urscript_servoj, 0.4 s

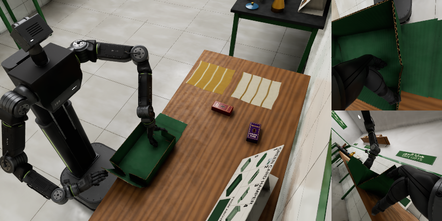R joints -10 31 -3 89 128 -57 -104, 428 -196 861, 42 68 -60, 32 51 80, 81, tips 13 -10 103, 17 87 105, 3 90 106, -10 90 102, -23 86 87. L joints 86 32 -124 91 66 -42 -63, 553 167 847, 67 33 -66, 38 61 70, 81, tips 13 7 102, 18 -86 105, 3 -90 106, -10 -90 102, -23 -87 86. Torso joints 781. Base. Camera 1102 -529 2075, -38 54 -75, 85 52 -7
servoj([-0.1692, 0.5353, -0.0515, 1.5542, 2.2422, -0.9913, -1.8225]) # right
rq_move(0) # right
set_thumb([0.013, -0.010, 0.103]) # right
set_index([0.017, 0.087, 0.105]) # right
set_middle([0.003, 0.090, 0.106]) # right
set_ring([-0.010, 0.090, 0.102]) # right
set_little([-0.023, 0.086, 0.087]) # right
servoj([1.5028, 0.5567, -2.1582, 1.5853, 1.1518, -0.7341, -1.0927]) # left
rq_move(0) # left
set_thumb([0.013, 0.007, 0.102]) # left
set_index([0.018, -0.086, 0.105]) # left
set_middle([0.003, -0.090, 0.106]) # left
set_ring([-0.010, -0.090, 0.102]) # left
set_little([-0.023, -0.087, 0.086]) # left
set_torso([0.781])
set_base([0.000, 0.000, 0.0000])

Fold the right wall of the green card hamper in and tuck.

servoj([-0.1643, 0.5343, -0.0543, 1.5531, 2.2403, -0.9899, -1.8194]) # right
set_thumb([0.013, -0.010, 0.104]) # right
set_index([0.018, 0.094, 0.102]) # right
set_middle([0.003, 0.089, 0.106]) # right
set_little([-0.023, 0.088, 0.086]) # right
servoj([1.4879, 0.5441, -2.1658, 1.5686, 1.1325, -0.7330, -1.0818]) # left
set_thumb([0.014, 0.007, 0.103]) # left
set_index([0.025, -0.110, 0.091]) # left
set_ring([-0.011, -0.090, 0.102]) # left
set_little([-0.024, -0.088, 0.085]) # left
set_torso([0.780])
